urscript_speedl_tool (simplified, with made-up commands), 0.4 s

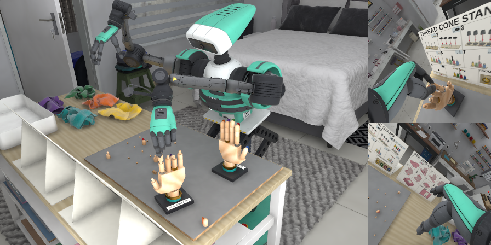R -335 319 1309, -1 100 1, -72 0 -69, 96, tips 15 -12 123, 21 106 124, 4 106 125, -13 107 122, -28 104 102. L -101 490 814, 2 100 -2, 0 2 100, 0, tips 16 -35 124, 17 -53 126, 6 -45 63, -10 -43 56, -22 -41 51. Base. Camera 1512, -3 44 90, 100 6 0

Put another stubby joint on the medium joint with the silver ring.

right: speedl(in_tool([0.000, 0.000, 0.000, 0.00, 0.00, 0.00]), a=5)
right: rq_move(0)
right: set_thumb([0.000, 0.000, 0.000])
right: set_index([0.000, 0.000, 0.000])
right: set_middle([0.000, 0.000, 0.000])
right: set_ring([0.000, 0.000, 0.000])
right: set_little([0.000, 0.000, 0.000])
left: speedl(in_tool([0.001, 0.001, 0.010, 0.00, 0.00, 0.00]), a=5)
left: rq_move(255)
left: set_thumb([0.000, 0.000, 0.000])
left: set_index([0.000, 0.000, 0.000])
left: set_middle([0.000, 0.000, 0.000])
left: set_ring([0.000, 0.000, 0.000])
left: set_little([0.000, 0.000, 0.000])
set_base([0.000, 0.000, 0.000])
